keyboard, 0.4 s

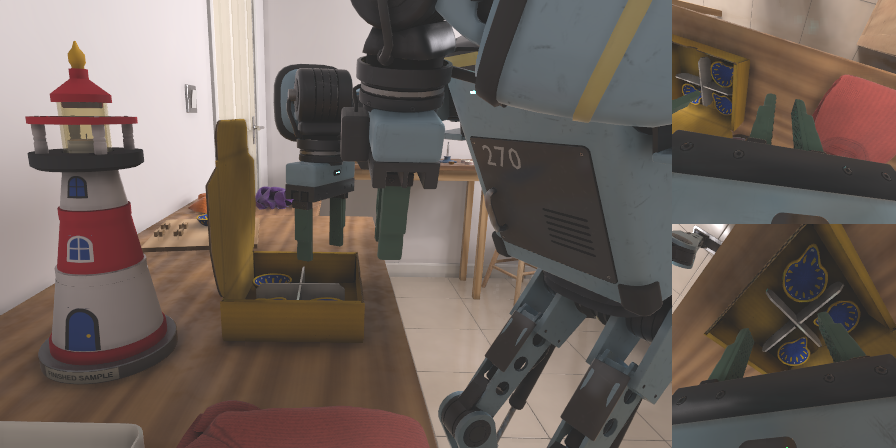R -19 187 618, 0 100 -1, -50 -1 -87, 76. L 48 109 384, -1 96 26, 0 26 -96, 20. Base. Camera 287, 0 25 97, 100 -1 0

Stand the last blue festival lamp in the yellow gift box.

R> a19 f16 w80 q16
